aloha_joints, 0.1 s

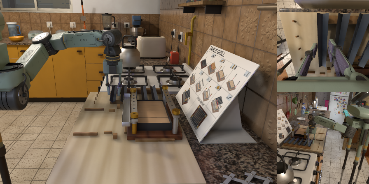R joints -77 110 74 113 -110 -98 63, 632 132 48, 2 9 -100, 98 -22 0, 33. Torso joints 578. Base. Camera 481 -860 401, 25 91 -34, 97 -26 1
[-1.343, 1.928, 1.294, 1.977, -1.928, -1.708, 1.095, 0.28, 0.578, 0.000, 0.000, 0.000]

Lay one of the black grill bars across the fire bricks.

[-1.343, 1.922, 1.299, 1.982, -1.922, -1.704, 1.094, 0.11, 0.578, 0.000, 0.000, 0.000]
